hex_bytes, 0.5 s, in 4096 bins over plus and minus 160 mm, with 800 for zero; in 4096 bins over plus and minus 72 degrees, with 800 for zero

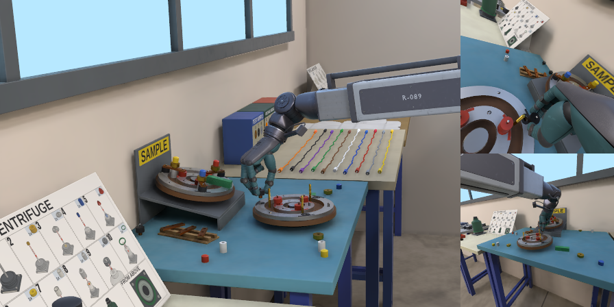R 58 445 1623, 4 100 -8, -93 1 -38, 15, tips 15 31 122, 24 60 122, 7 61 122, -8 29 64, -17 31 57. Base. Camera 1369, -1 21 98, 100 4 0

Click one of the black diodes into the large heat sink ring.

85481F8628007FE7D3FFF800800800800800800800800800800800800800800800800800800
